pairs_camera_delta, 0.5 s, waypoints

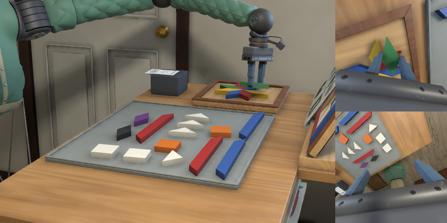R -165 -294 1162, 0 96 29, -63 22 -74, 110. L 305 -103 1788, -5 99 16, -76 6 -64, 39. Camera 508, 0 -96 -29

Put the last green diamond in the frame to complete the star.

R: position x=+0 y=+0 z=+0 rotation rx=+0.0 ry=+0.0 rz=-0.1 | L: position x=+34 y=-12 z=+77 rotation rx=-0.8 ry=-28.0 rz=-3.1 grip=-8
